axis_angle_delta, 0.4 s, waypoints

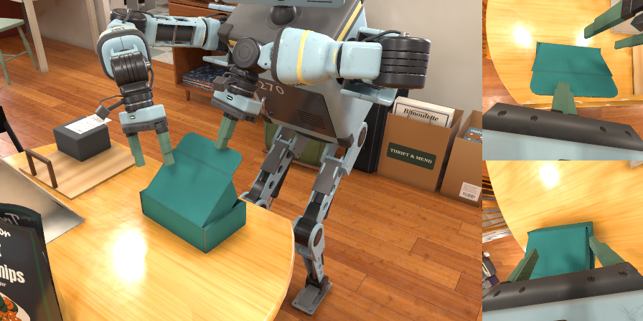R 619 -30 161, 14 37 -92, -1 -93 -38, 99. L 506 76 190, 44 -9 -89, -21 -98 0, 0. Base. Camera 1184 651 690, -68 -52 -52, -61 80 0

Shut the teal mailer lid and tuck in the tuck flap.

right position: 0.7 4.5 -4.2; rotation: 0.76 0.64 0.10 1.3
left position: -0.1 0.0 -0.2; rotation: -0.62 0.63 -0.48 0.1; gripper: 0.0
base: 0.0 0.0 0.0
